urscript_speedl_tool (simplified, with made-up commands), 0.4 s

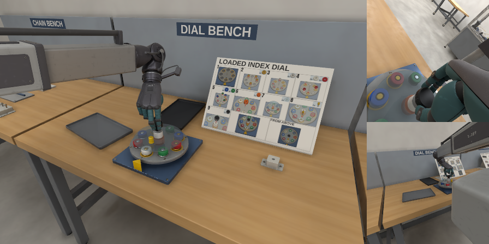R -99 373 649, 1 100 1, -6 1 -100, 31, tips 16 24 122, 24 70 123, 6 71 122, -8 29 64, -17 31 57. Base. Camera 494, -1 50 87, 100 3 0

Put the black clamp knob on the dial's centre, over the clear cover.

speedl(in_tool([-0.001, 0.000, 0.000, 0.00, 0.00, 0.05]), a=5)
rq_move(212)
set_thumb([-0.003, -0.002, 0.002])
set_index([-0.001, 0.002, 0.003])
set_middle([0.000, 0.000, 0.000])
set_ring([0.000, 0.000, 0.000])
set_little([0.000, 0.000, 0.000])
set_base([0.000, 0.000, 0.000])
